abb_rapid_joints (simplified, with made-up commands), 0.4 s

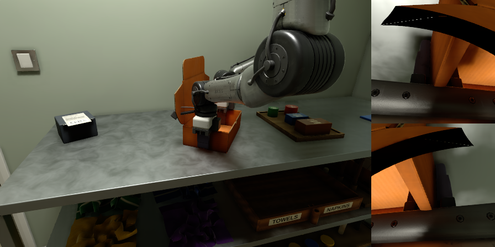R joints -30 15 -23 101 1 -67 36, 141 -191 22, 1 0 -100, -17 -99 0, 12. L joints -9 13 -54 90 0 -74 45, 180 40 22, 1 -1 -100, -16 -99 1, 12. Torso joints 701. Base. Camera 91 675 347, 22 -90 -37, -97 -24 0
T_ROB_R: MoveAbsJ [-30.2,15.0,-22.5,100.8,0.9,-67.0,36.3], v10, fine, tool0;
T_ROB_R: g_MoveTo 12.1;
T_ROB_L: MoveAbsJ [-8.7,12.7,-53.9,90.3,0.4,-74.3,45.4], v10, fine, tool0;
T_ROB_L: g_MoveTo 12.2;
Set_torso [700.6];
Set_base [0.0,0.0,0.0];

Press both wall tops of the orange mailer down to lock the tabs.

T_ROB_R: MoveAbsJ [-31.6,15.7,-22.1,104.7,1.1,-69.7,36.3], v40, fine, tool0;
T_ROB_R: g_MoveTo 31.2;
T_ROB_L: MoveAbsJ [-8.5,13.7,-54.7,93.9,1.1,-78.0,45.6], v40, fine, tool0;
T_ROB_L: g_MoveTo 33.2;
Set_torso [699.2];
Set_base [0.1,0.1,0.0];
